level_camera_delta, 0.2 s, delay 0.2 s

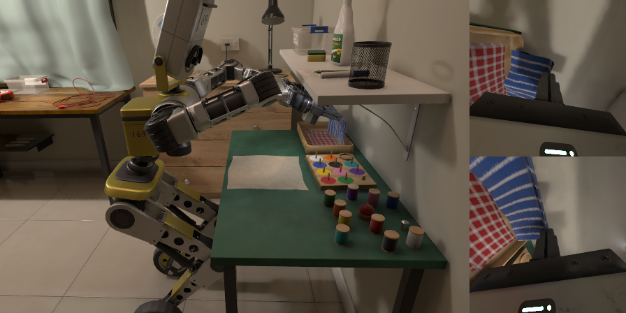R 377 355 1100, 92 38 -5, 38 -93 -2, 2. L 387 353 1290, 93 37 -5, 37 -93 -2, 2. Base. Camera 1212, -1 42 91, 100 3 0

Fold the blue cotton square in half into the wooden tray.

R523505499500500500498 L524504499500500500498 B500500500
